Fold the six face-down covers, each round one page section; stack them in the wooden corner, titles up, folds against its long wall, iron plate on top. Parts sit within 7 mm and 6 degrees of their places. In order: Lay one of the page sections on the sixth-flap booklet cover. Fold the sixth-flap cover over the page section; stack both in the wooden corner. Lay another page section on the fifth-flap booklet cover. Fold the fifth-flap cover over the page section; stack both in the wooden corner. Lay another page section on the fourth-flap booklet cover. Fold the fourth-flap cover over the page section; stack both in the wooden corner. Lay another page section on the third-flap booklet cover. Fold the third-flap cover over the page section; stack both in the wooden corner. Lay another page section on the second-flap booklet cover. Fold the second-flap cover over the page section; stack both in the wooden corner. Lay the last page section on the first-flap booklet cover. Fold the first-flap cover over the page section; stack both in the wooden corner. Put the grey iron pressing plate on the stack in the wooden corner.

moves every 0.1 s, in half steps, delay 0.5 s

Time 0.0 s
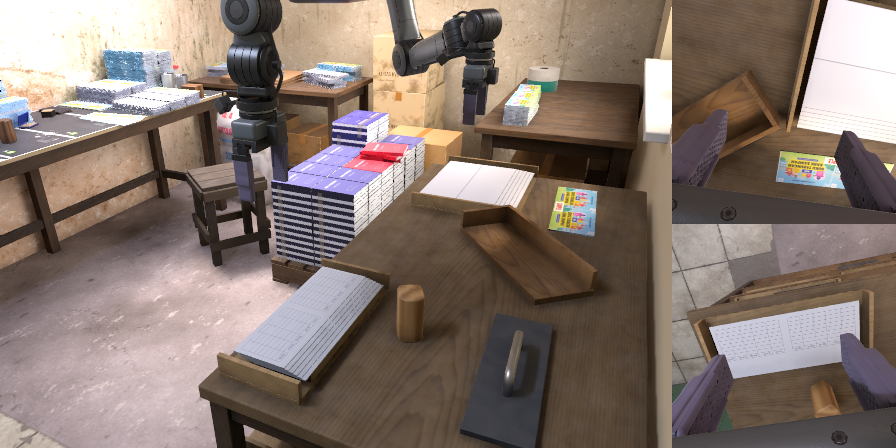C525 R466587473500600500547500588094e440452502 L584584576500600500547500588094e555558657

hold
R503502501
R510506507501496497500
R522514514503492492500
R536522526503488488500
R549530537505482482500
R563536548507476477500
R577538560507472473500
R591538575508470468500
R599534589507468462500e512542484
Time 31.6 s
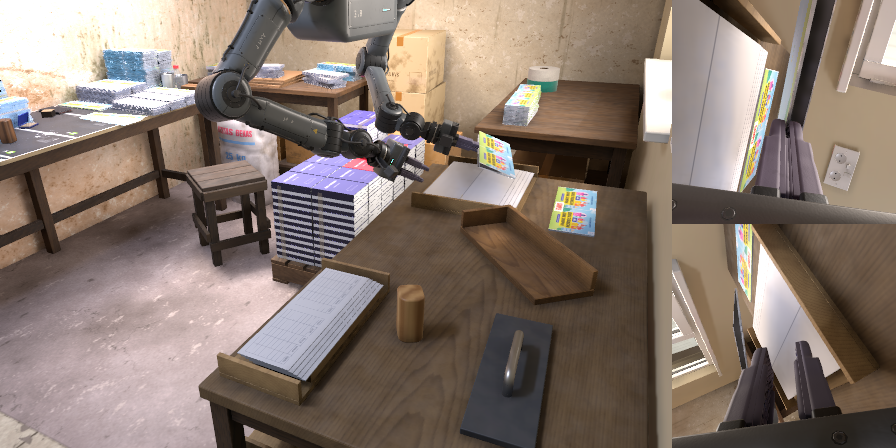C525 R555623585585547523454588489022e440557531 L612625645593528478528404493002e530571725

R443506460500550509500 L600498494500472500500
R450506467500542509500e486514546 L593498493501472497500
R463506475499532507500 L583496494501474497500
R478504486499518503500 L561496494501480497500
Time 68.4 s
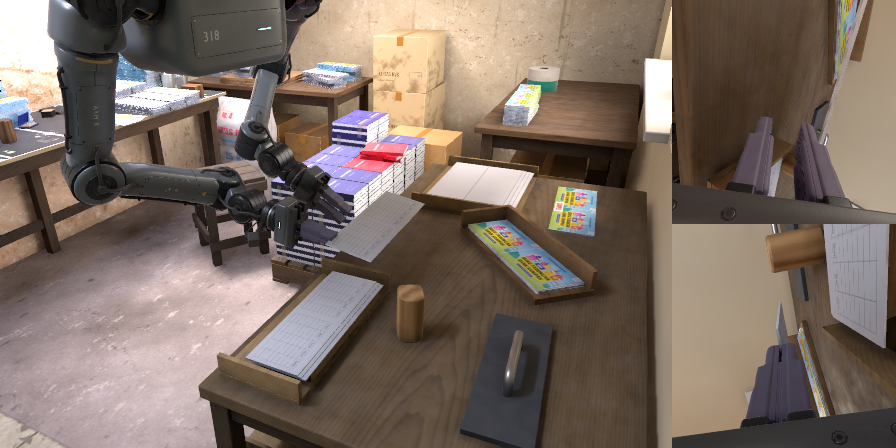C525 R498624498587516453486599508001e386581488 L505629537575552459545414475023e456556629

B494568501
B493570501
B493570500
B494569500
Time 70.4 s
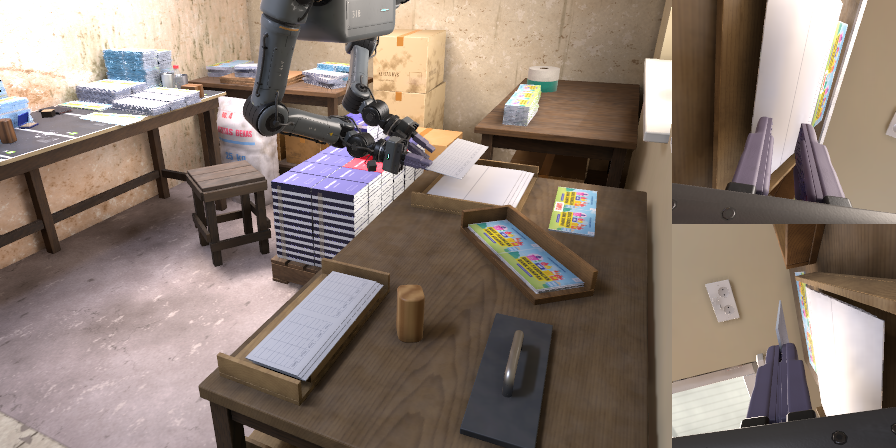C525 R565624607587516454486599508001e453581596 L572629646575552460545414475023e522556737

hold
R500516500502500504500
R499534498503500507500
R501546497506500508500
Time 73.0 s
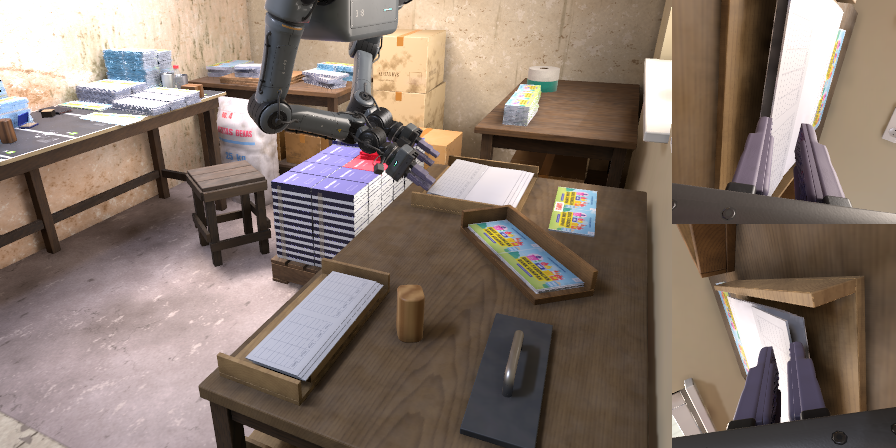C525 R566641610575553460453585525013e454581600 L576636647578547458542412478023e525560736

R508468450501464497500e486472370 L505498498
R523474453500464496500e503470374 L503488501499500498500
R531480456500464496500 L501478502497500493500
R537488461500464496500 L498470501493500484500
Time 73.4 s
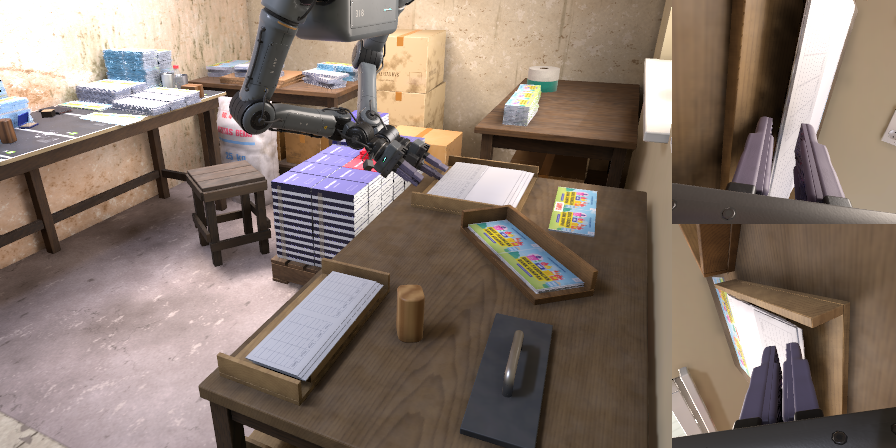C525 R557636606578555470448583520000e443578587 L583645643580542457537409481023e527567729

R544492465500464496500 L498466501488500479500
R551498468502464495500 L500470500488500479500
R558502472503464497500 L502476499489500481478
R558504474503464497500 L500486500
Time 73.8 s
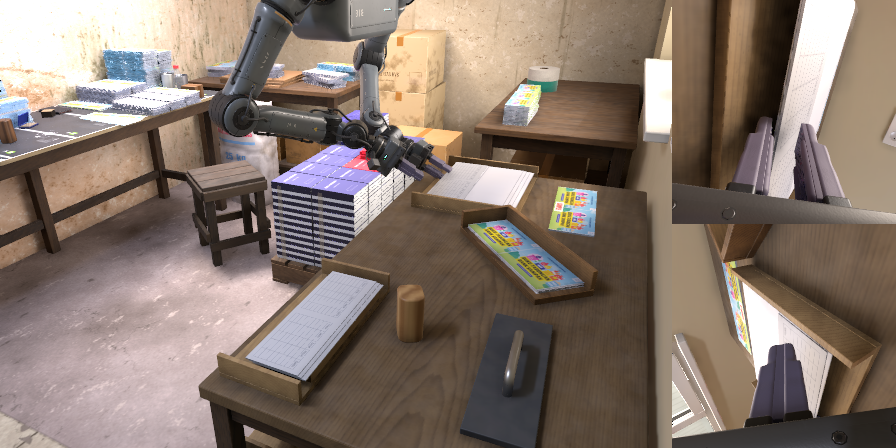C525 R558628595584554491446584506000e439572560 L585644642580542457537409481023e528567729

R558504474503466497500 L501494502498498496500
R558506474501464497500 L501500502
R558504474501464497500 L500498500
R558504474503464497500 L500482500498500496500
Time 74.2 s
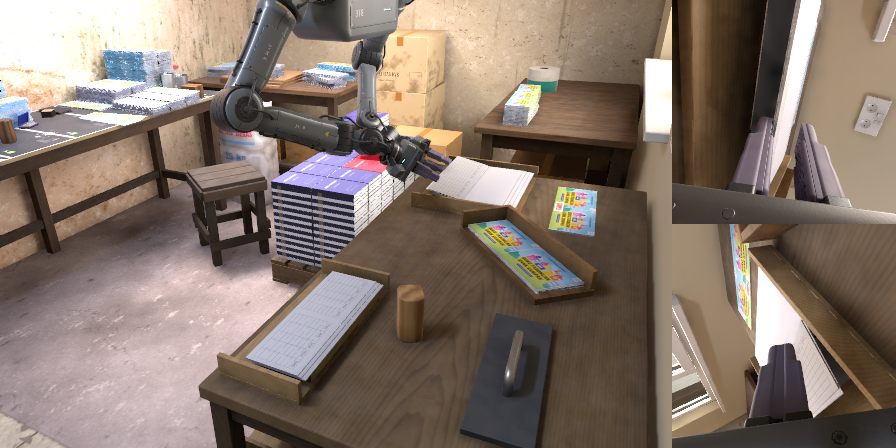C525 R567626587585551515450586492000e446566540 L585638642585527454524404487023e526567728

R555504475503466497500 L498464501496500491500
R544502480501472497500 L496442502492500486500
R532502488501480497500 L497428503490500483500
R524506509 L495438502493500484500
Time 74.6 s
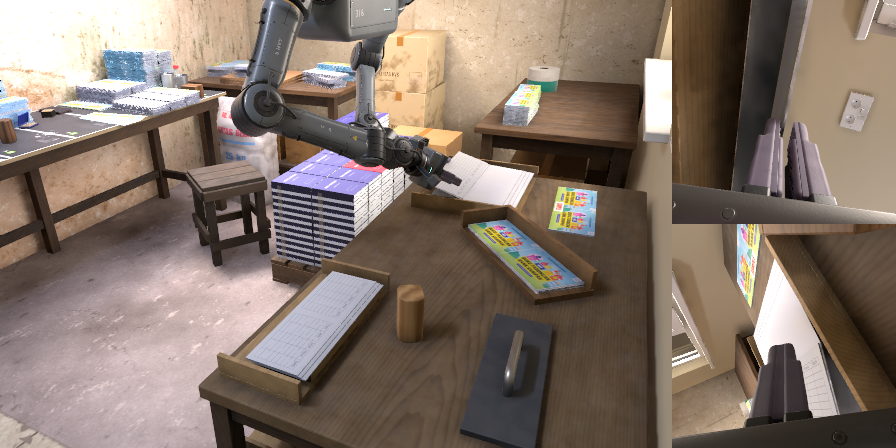C525 R580628581579549537456587480000e459564530 L585636642586522454519402490003e526568727

R521512532 L496456502495500489500
R527516556 L498476501
R534514566498500501500 L501496502
R526492552495500504500 L503514501501500502500
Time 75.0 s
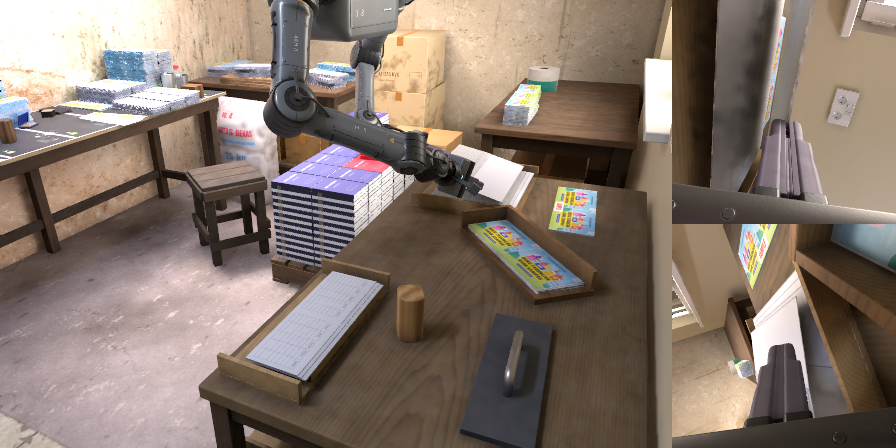C525 R592628575569546556464589471000e476563525 L585628642587515454513401493002e525566729

R507472530491500509500 L502530499502500505500
R479472522490500511500 L500548496504500509500
R458484528489500514500 L500562496505502511500
R450502536488500516500 L500566500508502512500
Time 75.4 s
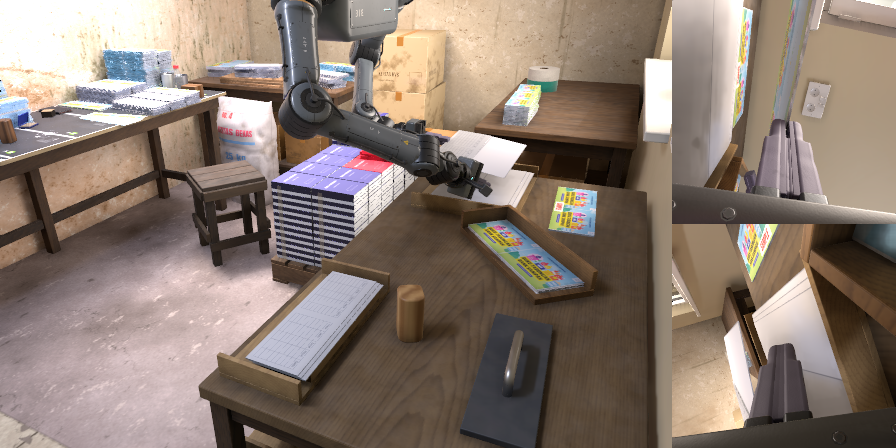C525 R597630582566545560466589470000e484566529 L584618643588506453506400497002e525564732

R453514543486500517500 L501562502508500514500
R463530554482500519500 L502548499507500510500
R475542557481500522500 L502534499505500506500
R506546543481500522500 L503518501
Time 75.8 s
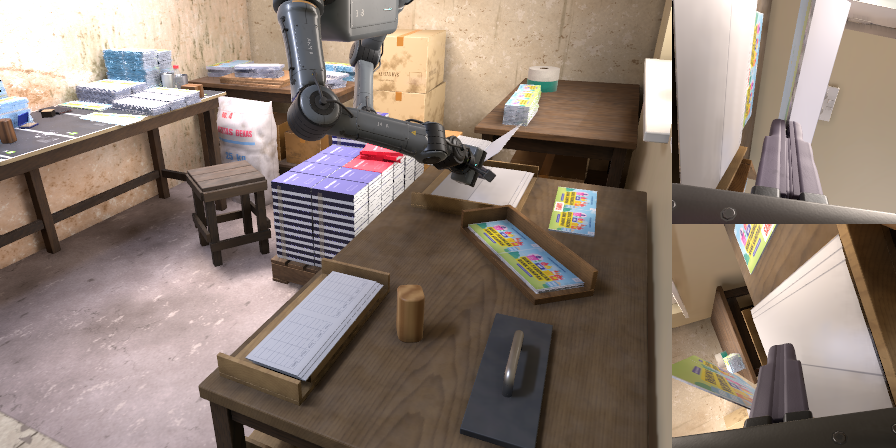C525 R599627590564552557461585465000e486566530 L584624642588510454509401496002e525566730

R533546525484502518500
R529542511490500511500 L502500499
R508542503
R491542500
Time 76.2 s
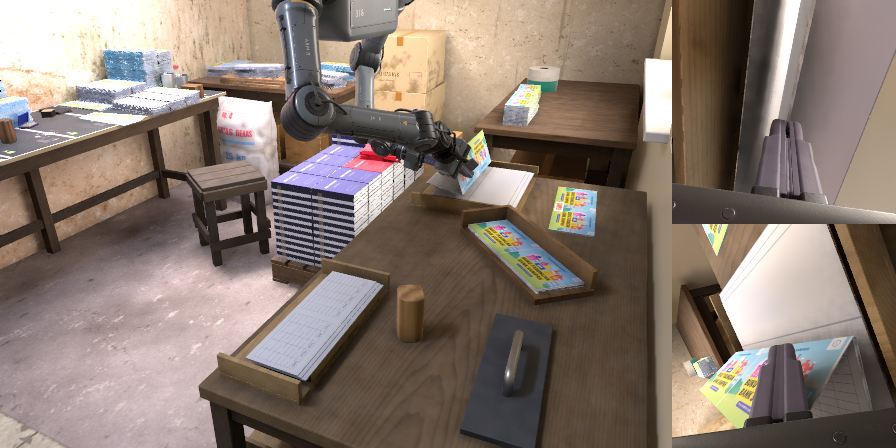C525 R590629598557564551452577458000e484567531 L584636642586519454517402491002e525568726

R485538500
R486534498 L497498499498500501500
R486534498
R482532499
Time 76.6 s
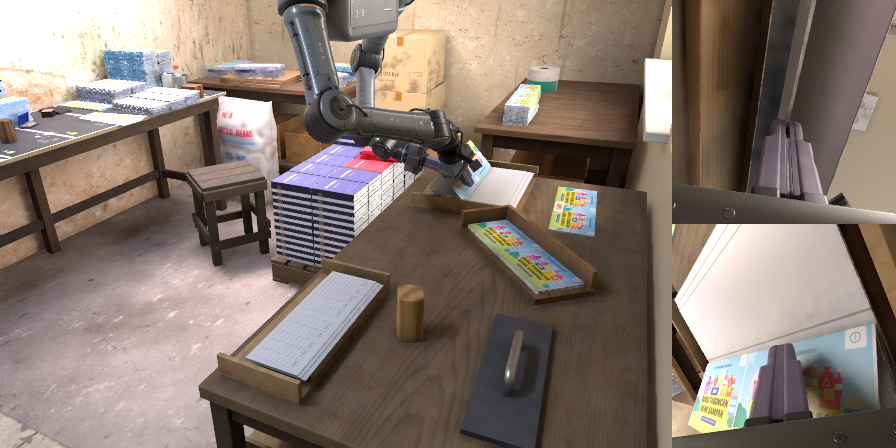C525 R593640607547578542442563448000e496571538 L585640642586521454519402490002e525569725

hold
hold
hold
hold
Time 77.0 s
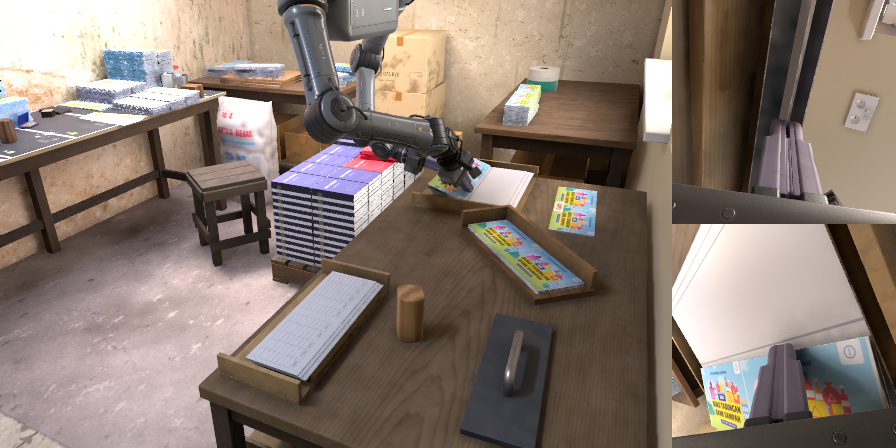C525 R593643607548577543443564449000e495571539 L585640642586522454519402490002e525569725

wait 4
R483528501
R489512500
R497494499
R497480499
R498472501
R500480500
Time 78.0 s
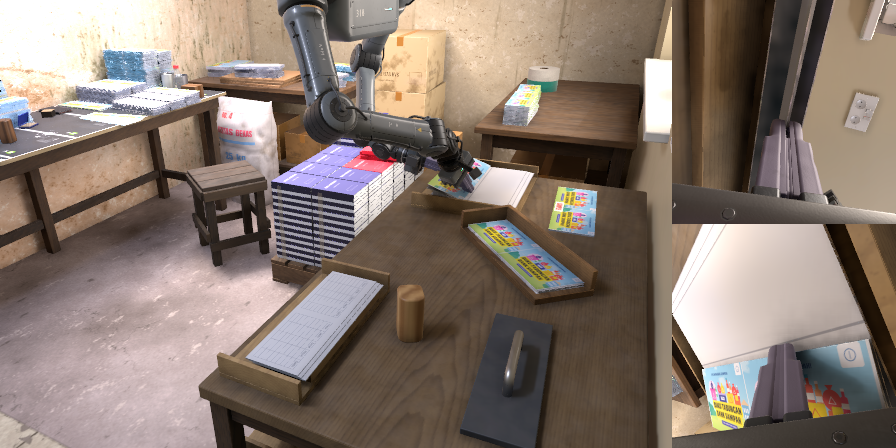C525 R593643606549576543443565450000e495572539 L585640642586522454519402490002e525569725

hold
hold
hold
R496484495500500500522
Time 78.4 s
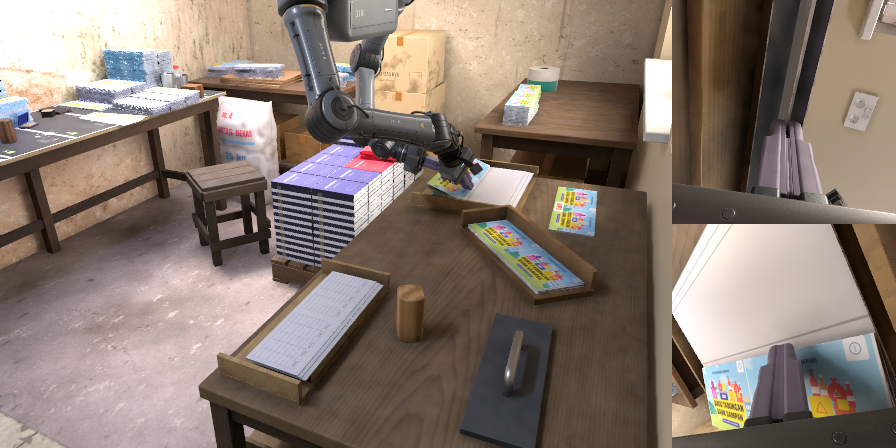C525 R592640606547578542441562448000e496571538 L584640642586522454519402490002e525569725

R488466488 L500498500
R478450479501502497500 L500486500
R465442472504504494500 L500468500500498500500
R450454466511510486500 L504448500500496500500
R435472459519516474500 L515436500500494500500
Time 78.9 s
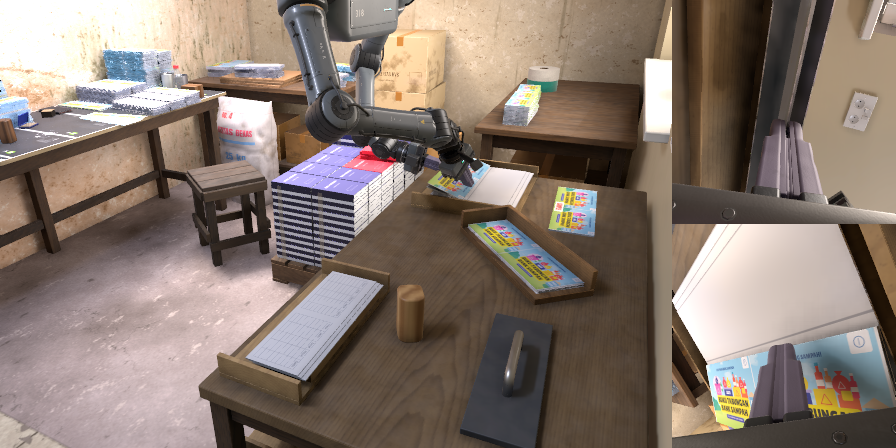C525 R592639606546578541441562448000e496570538 L584640642586521454519402490002e525569725

R428486456522520466500 L547450503501486502500
R426492452522526466500 L579472504502476504500
R428496447517534470500 L599484501500472504500e517528468
R427500445512542477500 L602492502500474504500e521532464
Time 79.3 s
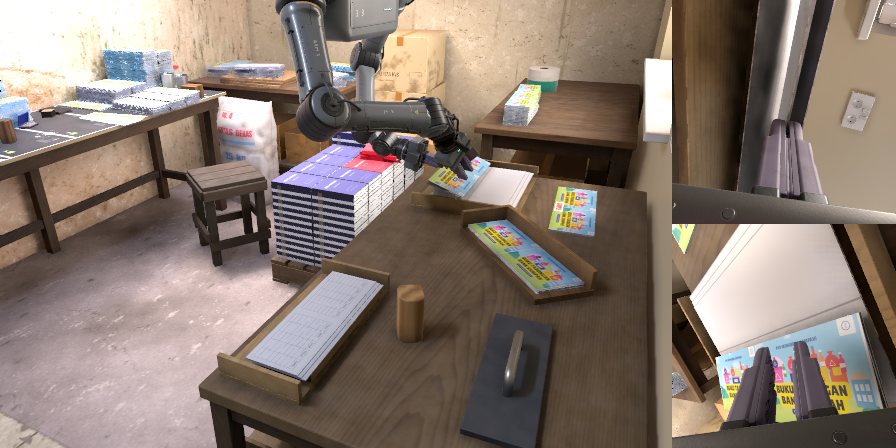C525 R588628602549577541442564450022e490567531 L585636642586522454519402490002e525568727

R431504450507546486500 L600496508502476505500e523530463
R435506453506548493500 L598498509503480507500
R437506454504550498500 L599500506501484508500
R438506455501552502500 L599504506501484508500
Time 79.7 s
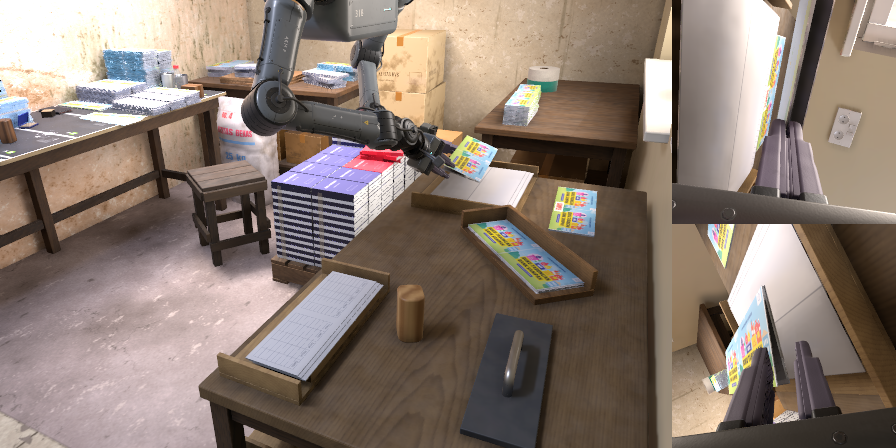C525 R573624593570557543451582469022e460562527 L595626643590524464522403492002e526567729

R441506456500550504500 L599502506501482508500
R442508458501550506500 L598500504500478504500
R444508457500552509500 L598498500501476502500
R443508462500550509500e477518552 L596496499502474499500
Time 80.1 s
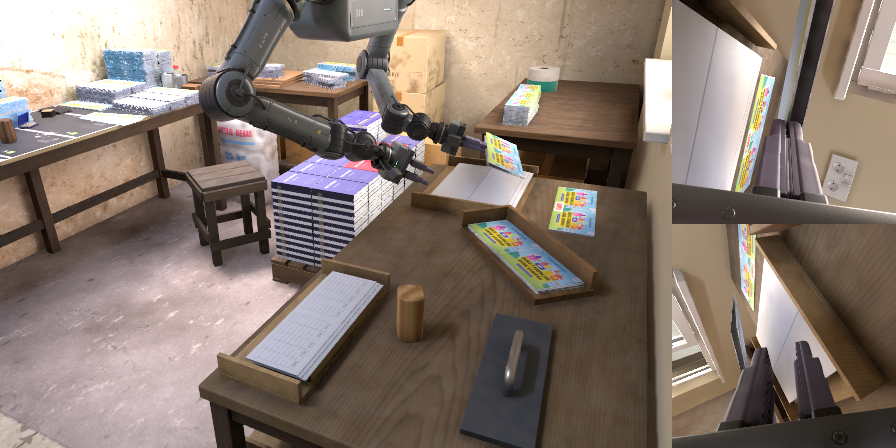C525 R559624583585547524455588488022e440556532 L614625644594528480527404495002e532574721

R449508470499542507500 L590496499501472497500
R461506476499532507500 L578496498499472498500
R478504486500518504500 L558496498499478498500
L537496499501486497500
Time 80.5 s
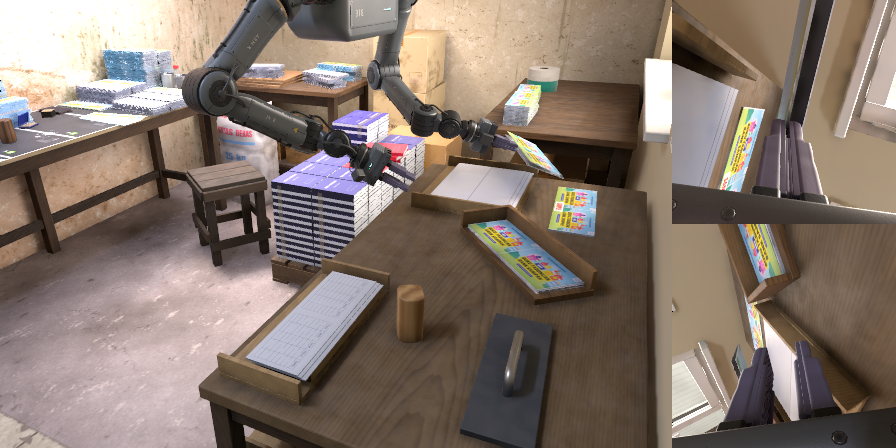C525 R545625572586549488452587509022e430556541 L639625646594533495533406499002e541580711

R497502499 L518498501
R498502501
hold
hold
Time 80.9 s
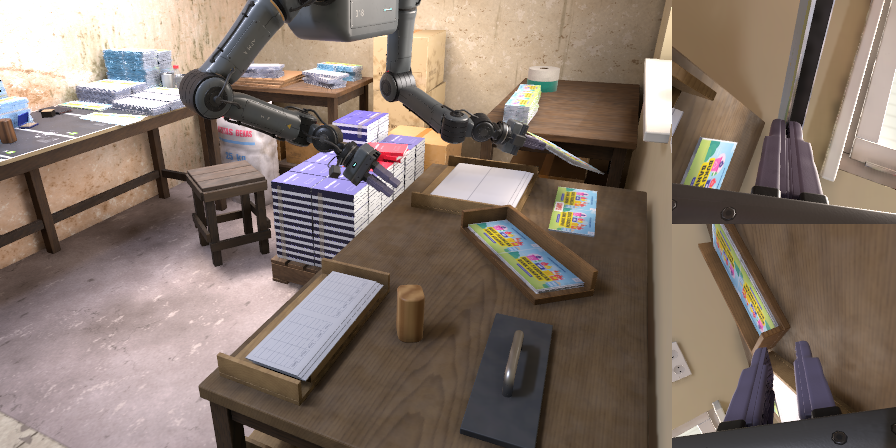C525 R535626565577553465452585523022e426559551 L657624646594532512532405504002e551586693

hold
hold
B500499500
B500496500
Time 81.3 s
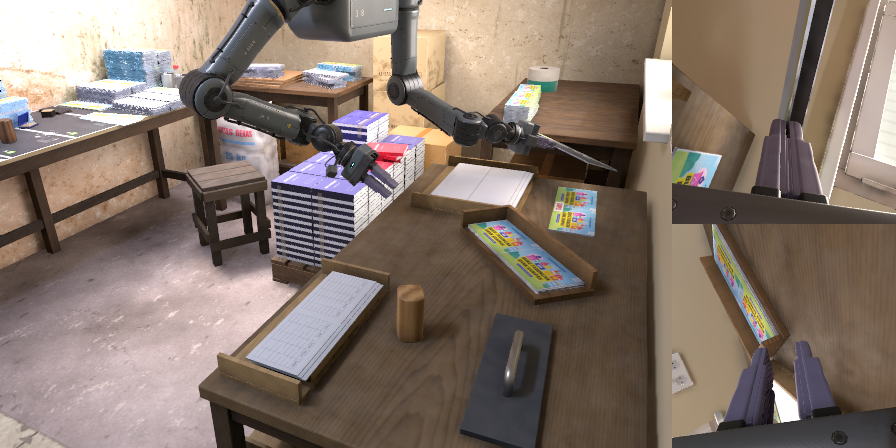C525 R533626564574554461452584525022e426559551 L664624645593531521530405507002e555586687

B501490500
B502482500
B502475500
B503468500
B504461500
B504455500
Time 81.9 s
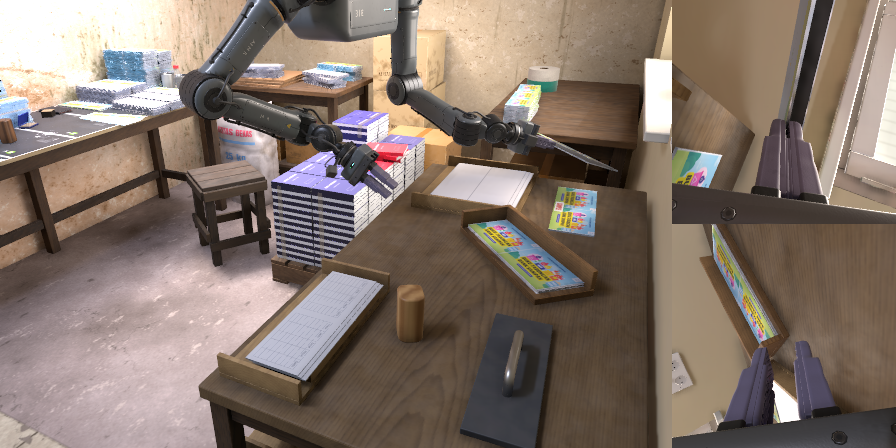C525 R533626564574554461452584525022e426559551 L664624645593531521530405507002e554586686

B504450500
B505446500
B506442501
B506437501
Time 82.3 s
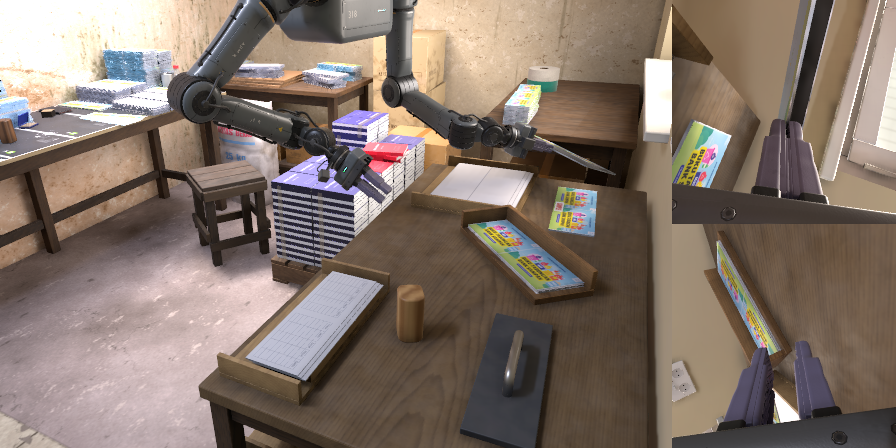C525 R527626555574554461452584525022e420559542 L659624636593531520530405507002e549586677

B506434500
B506432500
B506431500
B507430500
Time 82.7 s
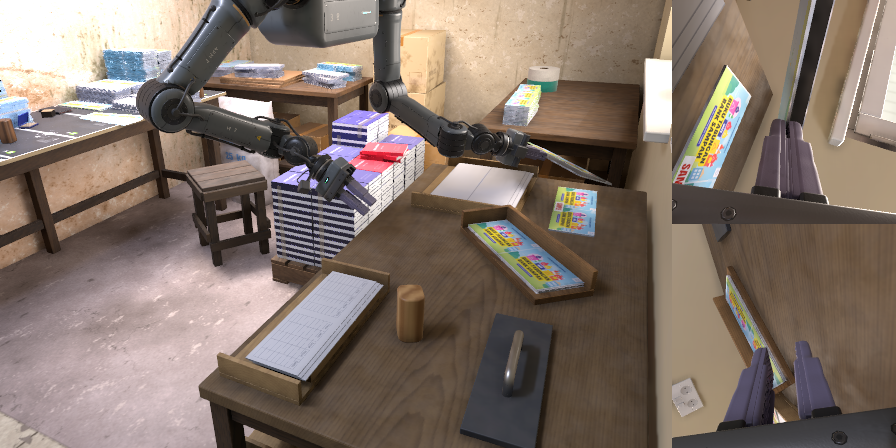C525 R517626539574554461452584525022e409559524 L649624620593531520530405507002e537586659

B507430500
B506431500
B506433500
B506435501
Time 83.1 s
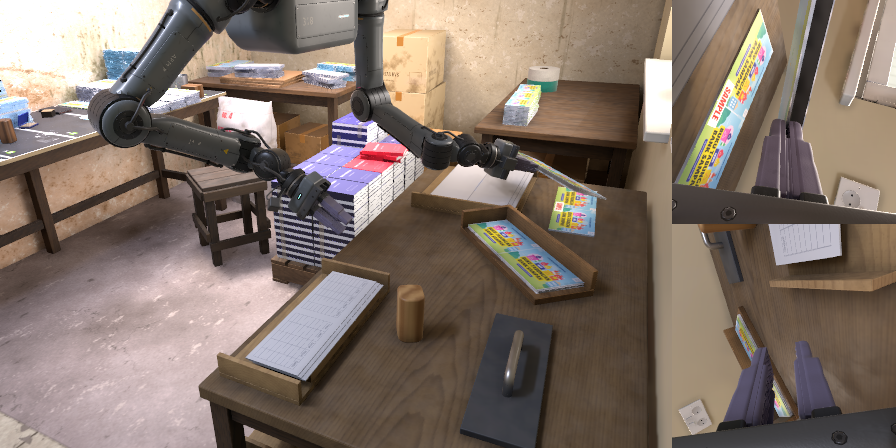C525 R501626511574554461452584525022e394559499 L632624593593531521530405507002e522586634

B506438501
B506442500
B505447500
B504452500
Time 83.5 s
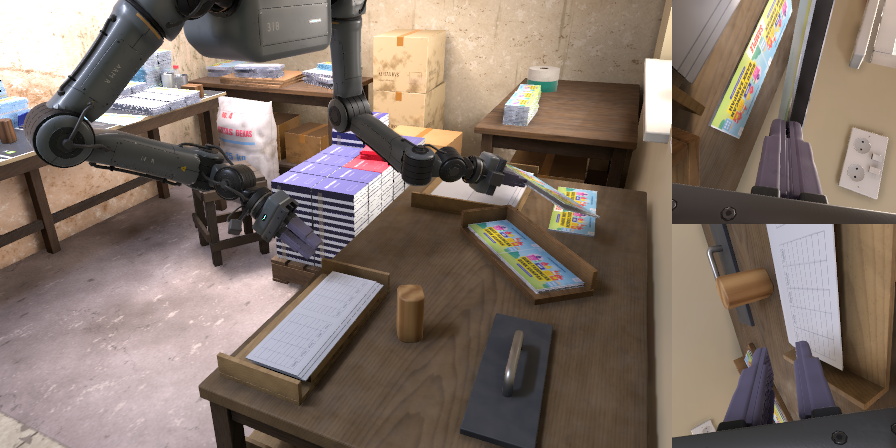C525 R484626484574554461452584525022e377559472 L615624566593531521530405507002e505586607

B504457500
L501500502 B503463500
B503469500
B502476500
